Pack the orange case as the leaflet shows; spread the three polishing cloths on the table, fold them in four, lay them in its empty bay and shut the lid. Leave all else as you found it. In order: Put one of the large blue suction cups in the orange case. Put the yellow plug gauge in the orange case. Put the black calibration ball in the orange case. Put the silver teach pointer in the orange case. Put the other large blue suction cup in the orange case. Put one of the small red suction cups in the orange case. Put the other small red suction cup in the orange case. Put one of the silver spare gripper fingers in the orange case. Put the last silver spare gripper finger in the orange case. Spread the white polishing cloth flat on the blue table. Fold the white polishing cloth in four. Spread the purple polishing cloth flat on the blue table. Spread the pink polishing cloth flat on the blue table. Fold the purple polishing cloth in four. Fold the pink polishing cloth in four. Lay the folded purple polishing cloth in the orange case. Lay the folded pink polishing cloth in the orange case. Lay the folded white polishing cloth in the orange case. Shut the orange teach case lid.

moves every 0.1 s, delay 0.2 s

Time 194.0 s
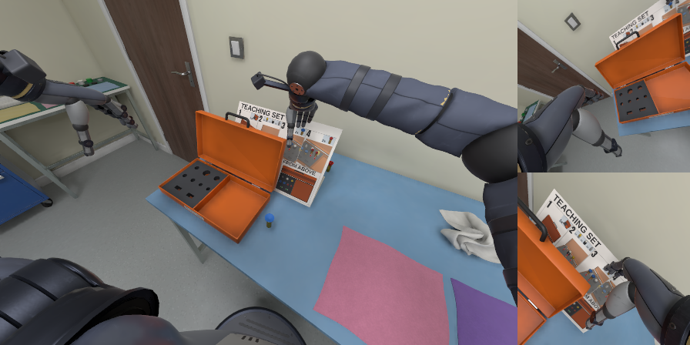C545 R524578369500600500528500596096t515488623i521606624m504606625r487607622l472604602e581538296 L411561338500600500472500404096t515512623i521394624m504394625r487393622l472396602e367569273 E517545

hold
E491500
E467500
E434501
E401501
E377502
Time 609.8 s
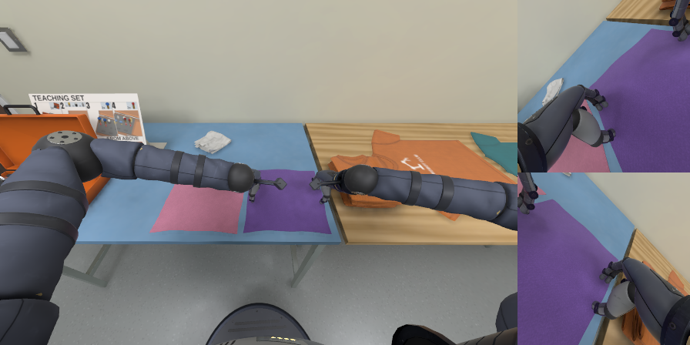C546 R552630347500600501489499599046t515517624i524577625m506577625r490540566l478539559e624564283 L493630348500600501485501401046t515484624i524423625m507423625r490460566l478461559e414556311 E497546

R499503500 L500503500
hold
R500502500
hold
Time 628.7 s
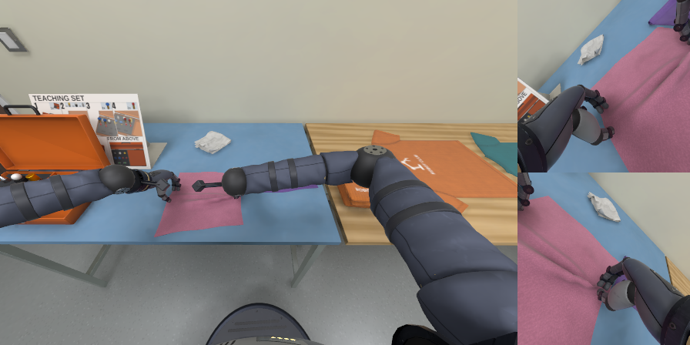C546 R477633348500600501489499599001t516542621i523557624m506558623r490541560l479540554e560570321 L418631347500600501485501401036t515479624i524427625m506429626r490460566l479461559e365557264 E497546

Rr500501498l500501498 L500504499t500502500m500498500
L500505500
Rr499501499 L500505500
L500505500
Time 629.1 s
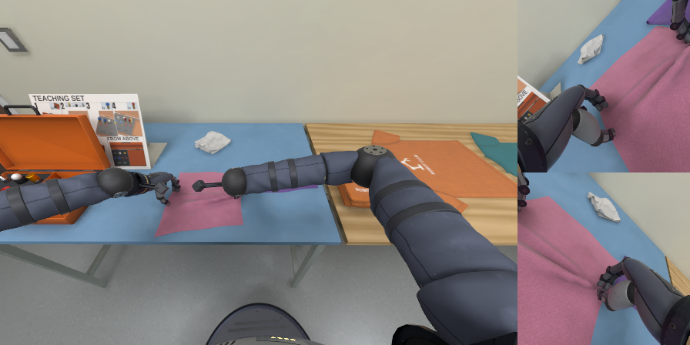C546 R477633348500600501489499599000t516542621i523557624m506558623r490542557l478541552e560570321 L418632346500600502485502401044t515483625i524424625m506423625r490460566l479461559e365557263 E497546

L501504500
hold
Rm500498500
hold
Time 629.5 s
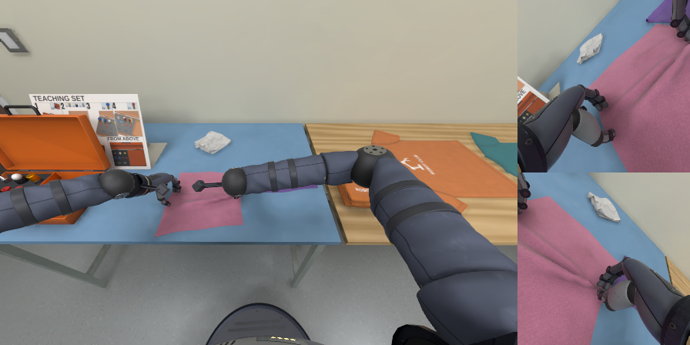C546 R477633348500600501489499599000t516542621i523557624m506557623r490543556l478542551e560570321 L418633346500600502485502401045t514483624i524424625m506424625r490460566l479461559e365558263 E497546

Lt501498500i500502500m500502500
Rt500506498 Lt502494499
Lt502488499i500504500m500505499r500500497l500500498
Rm500498499 Lt502484497i499506499m500506498l501500497
Rm500497499 Lm500506498r500500497
Ri499497499 Lt501491498i500505499m500505499r500500497l501499497
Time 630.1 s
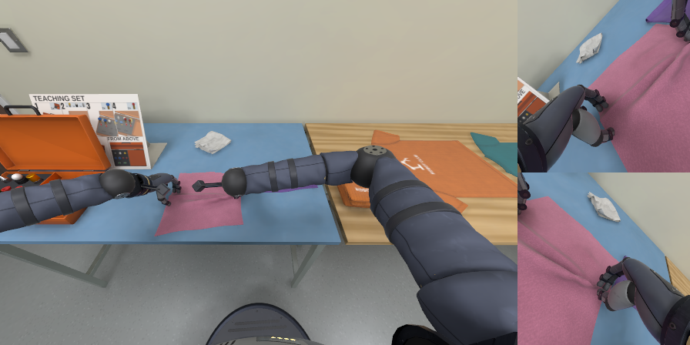C546 R477633348500600501489499599000t516542622i523557624m506557624r490543556l478542551e560570321 L418633346500600502485502401038t515479624i524426625m506426625r490460565l479461559e365558264 E497546

Lt500498500i500503500r500500497
Lt500502502i500501501m500501501r500500497l500500498
Lt499504502r500500497l500500498
Lt500504501m500499501
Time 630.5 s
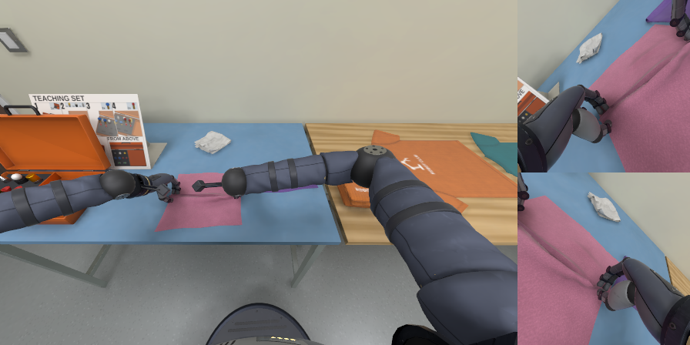C546 R477633348500600501489499599000t516542622i523557624m507557623r490543556l478542551e560570321 L418633346500600502485502401019t516466621i523432624m506433623r490460561l479460555e365558263 E497546

L499502500t500505501i500499500m500499501r500500502l500500501
Lt499507502i501500501r500500505l500501504
Lt499507502m500500501
Lt500502501r500499505l500500504
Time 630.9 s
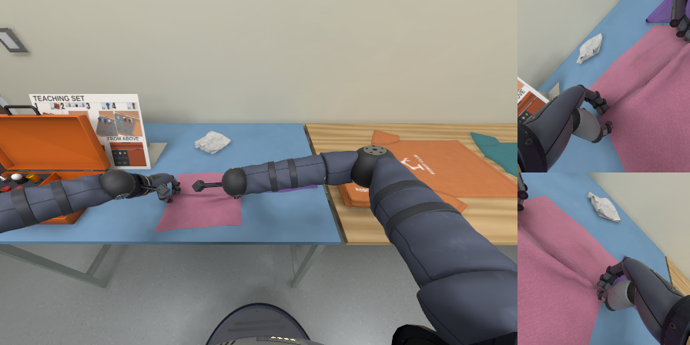C546 R477633348500600501489499599000t516542622i523557624m507557623r490543556l478542551e560570321 L418633346500600502485502401022t516469623i523432625m506432624r490460559l479460553e365558263 E497546

Lt500494499i499503499m500504499r500499501l500500501
Lt501487497i499506498m500506498r500499498l501499498
Lt501487497i499506498m500507498
Lm500504499r500500497
